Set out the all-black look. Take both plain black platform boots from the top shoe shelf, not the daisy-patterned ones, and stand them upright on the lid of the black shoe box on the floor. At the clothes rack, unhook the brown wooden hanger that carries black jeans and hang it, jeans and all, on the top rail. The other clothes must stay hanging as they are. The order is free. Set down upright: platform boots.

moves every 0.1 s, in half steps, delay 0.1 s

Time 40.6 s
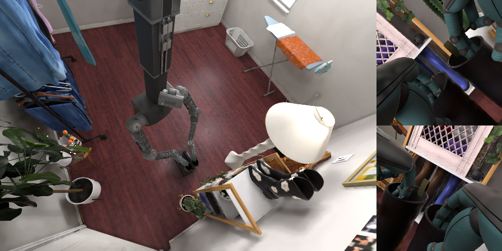C563 R568948342541591491570463439023t515528624i523566625m506566625r490540564e471851337 L592950355529591470478537590024t515473624i523434625m506434626r490460566e576854458

R478420499496514498500m500502500r500500501e470476451 L495434511t500502500i500498500m500498500
R464430502492526497500e469490471 L489440529498498500500
R452446505489532495500e469504491 L480458553498496500500
R446458506489534495500e474512505 L470484572498494502500
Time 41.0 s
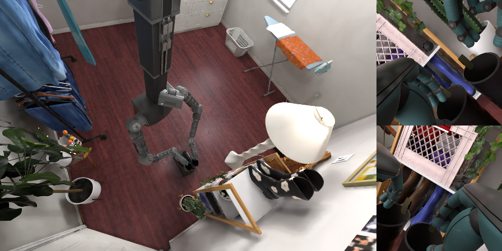C563 R564932341541590484562459433028t515525624i523568625m506568625r490540566e464846327 L592937357529591469478538590028t515475624i523432625m506431626r490460566e583848467

R446464502487536495500e481516514 L465498578498492504500
R452468499487536495500e488518517 L467504578498492502500m500499500
R456468499487536495500 L469504578498492502500
R458468499487536495500 L469504580498494502500
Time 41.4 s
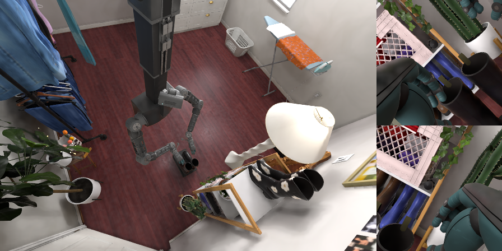C563 R552923341537586466543452423028t515525624i523568625m506568625r490540566e459849329 L585935373529591470473538588029t515475624i523431625m506431626r490460566e583846480

R456468503487536495500 L467504580498494502500e493486549
R456468501487536495500 L467506580498492502500t500501500i500499500e495484545
R458468499487536495500 L467506578498492502500
R460470499487536495500 L469504578498492502500
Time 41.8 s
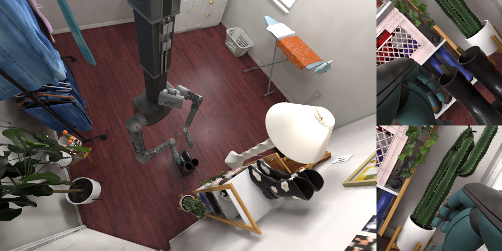C563 R543916340529582450520444420028t515525624i523568625m506568625r490540566e458853334 L578936390529591470467539586029t515475624i523431625m506430626r490460566e582843491

R460470501487536495500e490522533 L467504578498492504500
R460470503489534493500e463538561 L467506580500494504500
R458470503489534493500e440550589 L467506580500494502500
R456470499487536495500e439548605 L465504580498492502500
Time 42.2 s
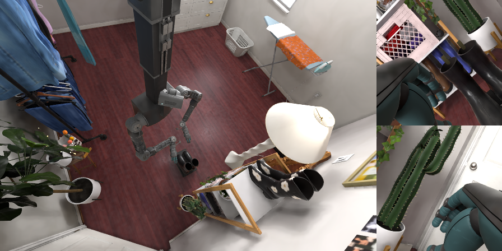C563 R534909339518576438497437422028t515525624i523568625m506568625r490540566e454858342 L571937407528591471462539584031t515476624i524430625m506430626r490460566e579840500

R453468495485536496500e451538604 L465504580498492502500
R455466493485534494500e461526599 L469504580498492502500
R455466491487534491500e468516592 L471504578498492502500
R452464487487534491500e476508587 L469504578498492502500t500501500
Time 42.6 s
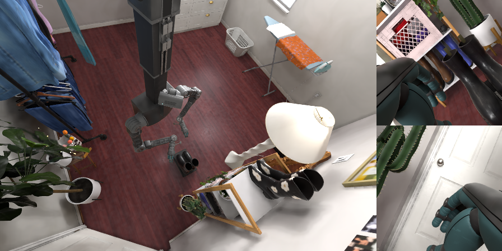C563 R523902338502570429475431432028t515525624i523568625m506568625r490540566e444866363 L564938424528592471457539581031t515476624i524430625m506430626r490460566e577837507

R448462486487534489500e481504577 L467506578498494502500
R446460482487532487500e482500569 L465506578498494502500
R441458475486530485500e478498555 L467504578498492502500
R436454469488530481500t500499500i500501500m500501500e474496541 L467504578498492502500
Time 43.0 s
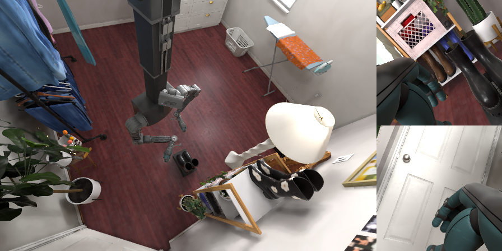C563 R513895335490565425456429445028t515525624i523568625m506568625r490540566e439867380 L558939439528592471452539579031t515477624i524430625m506430626r490460566e574834513

R431452460487526475500e466494540 L467504578500492502500
R428450448487518471500e455492529 L469504578500492502500i500499500m500499500
R429454440486508469500t500499500e440490505 L467506580498492504500
R434460435488498469500i500501500m500501500e430488482 L465506578498494502500
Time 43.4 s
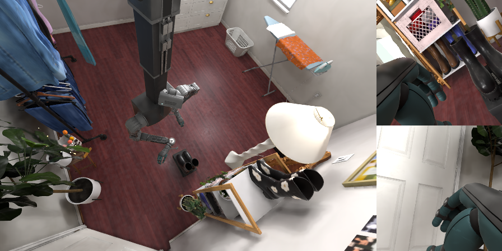C563 R497884326485560421434435463030t515525624i523569625m506569625r490540566e431866388 L550939458528592472447539575031t515477624i524430625m506430626r490460566e571833517

R444470432490490469500e424486472 L464504576498494502500
R452476435490484469500t500499500e425482478 L467504578498492502500
R459478438490482469500e428476484 L469504580498492502500
R461480440490480469500i500501500m500501500 L469504580500492502500
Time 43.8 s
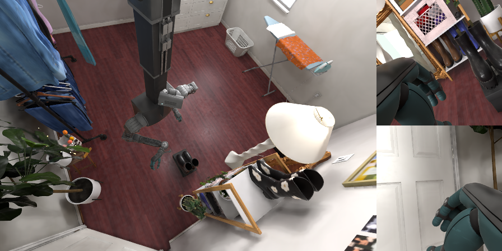C563 R485876312503555416422449464031t515524624i523570625m506570625r490540566e416863384 L543941475527592472442539571032t515477624i524429625m506429626r490460566e566833520

R461482438490480469500 L467504580500492502500
R460482434493480471500 L467504578498492502500
R465482442493482475500 L469504566498494502500
R473486457494486481500 L478504553500496502500
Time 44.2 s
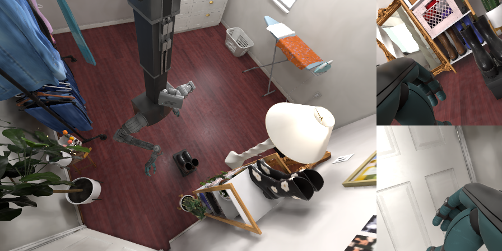C563 R477872298527546415418465455033t515523624i523571625m506571625r490540566e400856379 L536942492527592472437539568032t515477624i524429625m506429626r490460566e559835522

R485492476496492486500 L489502531
L498500514500498500500
L502500502
R502500500
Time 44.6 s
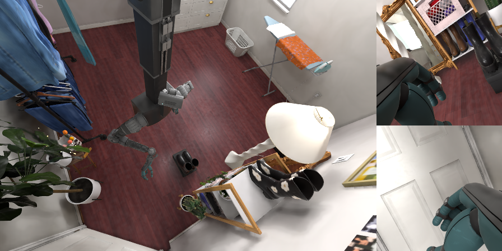C563 R474870292538540416418472450033t515523624i523571625m506571625r490540566e393851376 L532942499527592472436539566032t515477624i524429625m506429626r490460566e556835523

hold
hold
hold
R498502502 L500502500
hold
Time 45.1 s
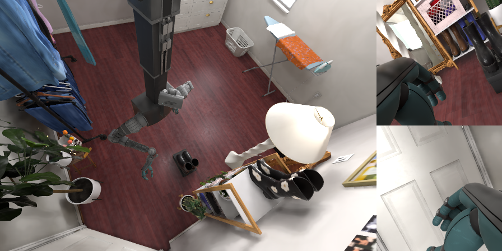C563 R474870292537540416418472450033t515523624i523571625m506571625r490540566e393851376 L533942499527592472435539566032t515477624i524429625m506429626r490460566e556836523

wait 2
R500500500 L500500498
hold
B499500496
B498501489
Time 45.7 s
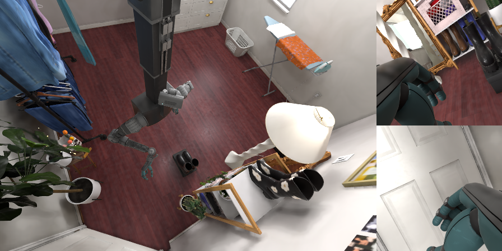C563 R474870292537540416418472450033t515523624i523571625m506571625r490540566e393851376 L532942499527592472435539566032t515477624i524429625m506429626r490460566e556836523

B497501482
B496501475
B494501468
B493501461
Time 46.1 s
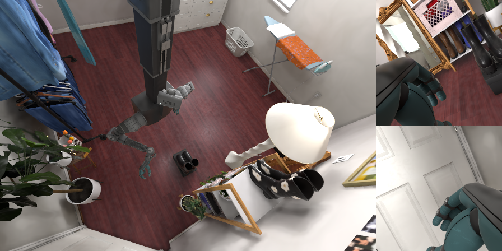C563 R467870294533540415416472454033t515523624i523571625m506571625r490540566e390851381 L535942498525592471439539569032t515477624i524429625m506429626r490460566e559836521

B492502454
B490502448
B488501443
B487501438
